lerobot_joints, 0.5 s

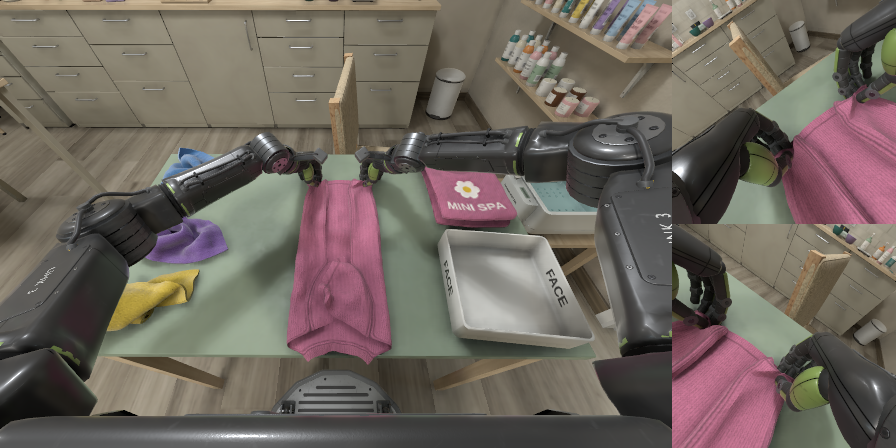R joints 95 24 -122 74 70 -26 64, 639 -86 16, 2 21 -98, 98 18 6, 0, tips 17 45 119, 21 60 124, 4 61 123, -13 62 122, -28 62 110. L joints 68 25 -76 73 53 -49 43, 638 57 16, 2 -22 -98, -97 22 -7, 0, tips 17 -46 119, 21 -60 124, 5 -60 124, -12 -59 122, -28 -60 109. Torso joints 360. Base. Head 0 52. Camera 98 0 522, 62 0 -79, 0 -100 0
{"right_j1.pos": 94.6, "right_j2.pos": 24.0, "right_j3.pos": -122.3, "right_j4.pos": 74.3, "right_j5.pos": 70.2, "right_j6.pos": -26.1, "right_j7.pos": 64.3, "right_grip.pos": 0, "right_thumb_x.pos": 16.7, "right_thumb_y.pos": 45.4, "right_thumb_z.pos": 119.4, "right_index_x.pos": 20.6, "right_index_y.pos": 60.1, "right_index_z.pos": 124.0, "right_middle_x.pos": 4.3, "right_middle_y.pos": 61.1, "right_middle_z.pos": 123.5, "right_ring_x.pos": -12.8, "right_ring_y.pos": 61.9, "right_ring_z.pos": 122.2, "right_little_x.pos": -27.6, "right_little_y.pos": 61.8, "right_little_z.pos": 109.6, "left_j1.pos": 68.1, "left_j2.pos": 24.6, "left_j3.pos": -75.7, "left_j4.pos": 72.7, "left_j5.pos": 52.7, "left_j6.pos": -49.0, "left_j7.pos": 43.4, "left_grip.pos": 0, "left_thumb_x.pos": 17.4, "left_thumb_y.pos": -46.3, "left_thumb_z.pos": 119.3, "left_index_x.pos": 21.0, "left_index_y.pos": -60.2, "left_index_z.pos": 124.1, "left_middle_x.pos": 4.6, "left_middle_y.pos": -59.5, "left_middle_z.pos": 124.0, "left_ring_x.pos": -12.4, "left_ring_y.pos": -59.4, "left_ring_z.pos": 121.8, "left_little_x.pos": -27.7, "left_little_y.pos": -60.0, "left_little_z.pos": 109.4, "t1.pos": 360.3, "forward.pos": 0.0, "left.pos": 0.0, "turn_left.pos": 0.0, "pan.pos": -0.1, "tilt.pos": 51.9}

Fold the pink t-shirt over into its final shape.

{"right_j1.pos": 94.3, "right_j2.pos": 24.7, "right_j3.pos": -122.3, "right_j4.pos": 75.6, "right_j5.pos": 68.7, "right_j6.pos": -26.5, "right_j7.pos": 66.0, "right_grip.pos": 0, "right_thumb_x.pos": 19.1, "right_thumb_y.pos": 64.8, "right_thumb_z.pos": 110.1, "right_index_x.pos": 19.8, "right_index_y.pos": 43.4, "right_index_z.pos": 118.6, "right_middle_x.pos": 4.0, "right_middle_y.pos": 52.5, "right_middle_z.pos": 121.0, "right_ring_x.pos": -12.8, "right_ring_y.pos": 56.0, "right_ring_z.pos": 122.0, "right_little_x.pos": -27.7, "right_little_y.pos": 58.4, "right_little_z.pos": 109.6, "left_j1.pos": 67.5, "left_j2.pos": 25.3, "left_j3.pos": -75.7, "left_j4.pos": 73.9, "left_j5.pos": 52.4, "left_j6.pos": -49.3, "left_j7.pos": 44.1, "left_grip.pos": 0, "left_thumb_x.pos": 19.1, "left_thumb_y.pos": -64.5, "left_thumb_z.pos": 110.7, "left_index_x.pos": 19.6, "left_index_y.pos": -43.2, "left_index_z.pos": 118.7, "left_middle_x.pos": 4.6, "left_middle_y.pos": -51.0, "left_middle_z.pos": 121.2, "left_ring_x.pos": -12.5, "left_ring_y.pos": -55.2, "left_ring_z.pos": 121.8, "left_little_x.pos": -27.8, "left_little_y.pos": -56.2, "left_little_z.pos": 109.4, "t1.pos": 360.0, "forward.pos": -0.1, "left.pos": 0.0, "turn_left.pos": 0.0, "pan.pos": -0.1, "tilt.pos": 51.9}
